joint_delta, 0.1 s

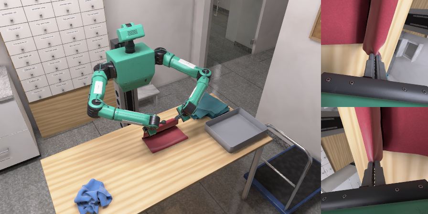R joints 89 29 -104 87 -62 95 -36, 523 -139 127, -57 0 -82, 82 2 -57, 3. L joints 79 30 -89 86 -69 104 -29, 523 135 127, -58 -1 -81, -81 -3 58, 2. Torso joints 645. Base. Camera 1702 -720 1369, -68 40 -62, 52 86 -1

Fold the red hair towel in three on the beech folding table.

R477450495379514545439497 L516451450377536515423498 B500500500
